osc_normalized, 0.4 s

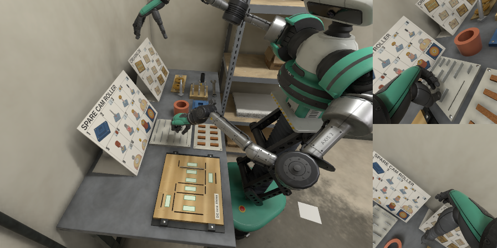R 655 -159 432, -3 1 -100, 100 0 -3, 96, tips 15 -12 123, 21 106 124, 4 106 125, -13 107 122, -28 104 102. L 521 46 74, 9 -4 -100, -84 54 -10, 11, tips 15 -33 124, 23 -60 125, 6 -60 125, -10 -40 66, -22 -39 59. Base. Camera 506 624 657, -1 -73 -68, -100 -1 3

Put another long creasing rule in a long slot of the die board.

[0.000, 0.000, 0.000, 0.000, 0.000, 0.000, -1.00, 0.000, 0.000, 0.000, 0.000, 0.000, 0.000, 0.000, 0.000, 0.000, 0.000, 0.000, 0.000, 0.000, 0.000, 0.000, 0.091, -0.256, -0.003, 0.003, 0.000, 0.457, 0.76, 0.000, 0.000, 0.000, 0.000, 0.000, 0.000, 0.000, 0.000, 0.000, 0.000, 0.000, 0.000, 0.000, 0.000, 0.000, 0.000, 0.000, 0.000]
